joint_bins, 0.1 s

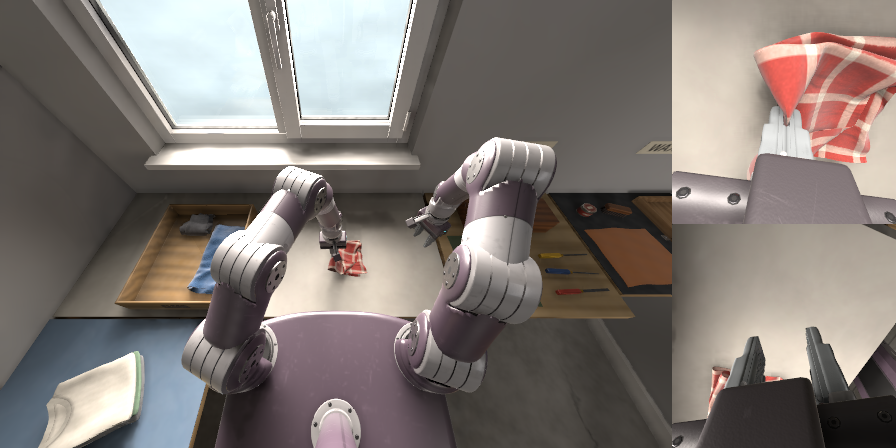R joints 18 26 26 98 0 30 43, 426 -305 974, 0 0 -100, -87 -50 0, 40. L joints -25 49 25 86 8 19 17, 433 5 854, 0 -5 -100, 0 -100 5, 3. Torso joints 782. Base. Head 0 55. Camera 16 -2 1647, 57 0 -82, 0 -100 0

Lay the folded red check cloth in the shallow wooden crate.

128 128 128 128 128 128 128 109 128 120 127 133 123 132 135 0 128 128 128 128 128 128
